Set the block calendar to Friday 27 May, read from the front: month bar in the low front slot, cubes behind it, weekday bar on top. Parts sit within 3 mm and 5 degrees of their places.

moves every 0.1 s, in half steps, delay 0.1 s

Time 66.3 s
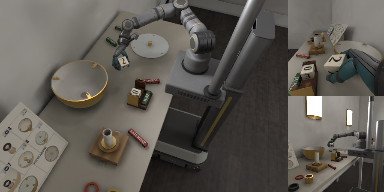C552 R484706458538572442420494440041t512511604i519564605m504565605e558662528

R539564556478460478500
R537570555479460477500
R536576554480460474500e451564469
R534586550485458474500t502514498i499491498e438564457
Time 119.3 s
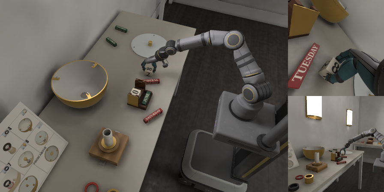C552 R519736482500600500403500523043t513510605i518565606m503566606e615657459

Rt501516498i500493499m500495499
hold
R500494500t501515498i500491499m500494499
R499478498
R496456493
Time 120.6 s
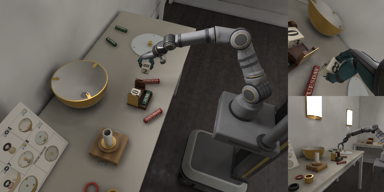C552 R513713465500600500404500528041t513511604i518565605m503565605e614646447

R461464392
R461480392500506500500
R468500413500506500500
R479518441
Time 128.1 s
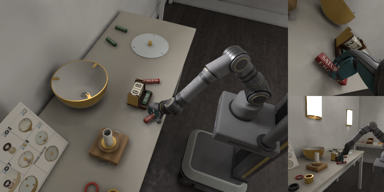C552 R524740405500600500437500578020t513521604i518554605m503553606e599644412

Rt500509498i500497499m500496499
R501498502t501514496i499494497m500495498
R501494502t501514496i499493497m500495498
R499474503500498500500t501514497i499492498m500494498
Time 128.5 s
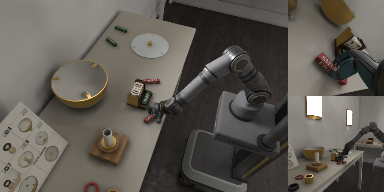C552 R524740404500600500437500578018t513522604i518553605m503553605e599644412

R496448506500494500500t501513497
R488414517502486499500
R478388531502478499500
R464380549502468499500
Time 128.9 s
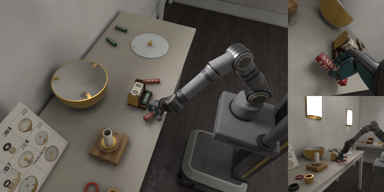C552 R523731406501600500433500574017t513523604i517553605m503553605e605640414

R453384566502464499500
R440400581502458499500
R431416595502456499500e501508555
R423444606502454499500
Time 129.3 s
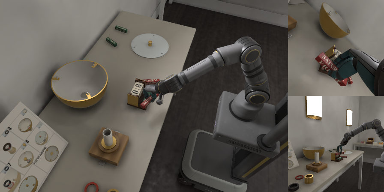C552 R517714415501600501421500562017t513523604i517553605m503553605e609637418

R422474608502454499500
R438508587503462501500
R461530556503472501500
R480530528
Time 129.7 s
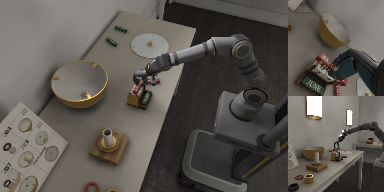C552 R504709432502600502408501538017t513523604i517553605m503553605e604644430

hold
R498506505
hold
Rt500513496i500492497
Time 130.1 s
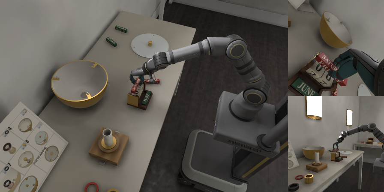C552 R502712435501600503406500534017t513523604i517553605m503553605e603645431

hold
R500500500500496500500
R500500500498488501500
R500506500498486501500
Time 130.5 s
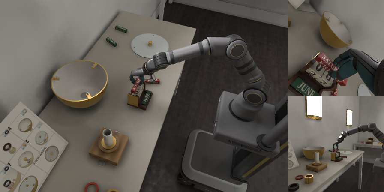C552 R502712435501600503406500533017t513523604i517553605m503553605e603645431

R500518500502490499500
R499524498504496498500
R498520496505498497500
R499512498
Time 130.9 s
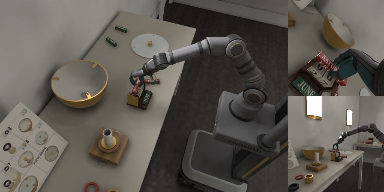C552 R502714434501600504404500528017t513523604i517553605m503553605e603646433

R499506498
R500506500498500501500
R501508502493500504500
R502510504491500504500
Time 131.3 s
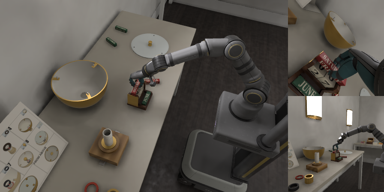C552 R502716434502600505404501527017t513523604i517553605m503553606e602646432

R502512504488500504500
hold
hold
R501502502498500501500
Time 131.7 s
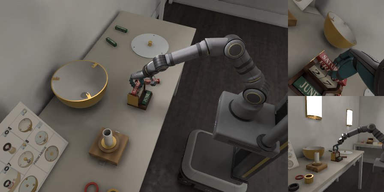C552 R502718434500600499404500527017t513523604i517553605m503553606e602646434

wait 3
Rt500507499i500496499m500497499
R500502500t500499500i500499500m500499500
R500500500i500501500m500501500
Rt500499500i500502500m500502500
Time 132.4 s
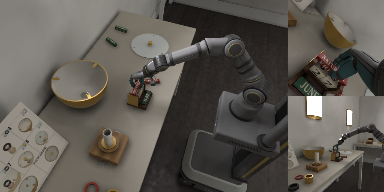C552 R502718434500600499404500527019t513521605i517553605m503553606e602646434

R501492502t500499500i500503500m500503500
R501482502t500498500i500503500m500503500
R501464502t500492500i500508500m500510500
R504452500t500492500i500509500m500510500
R517444498t500495500
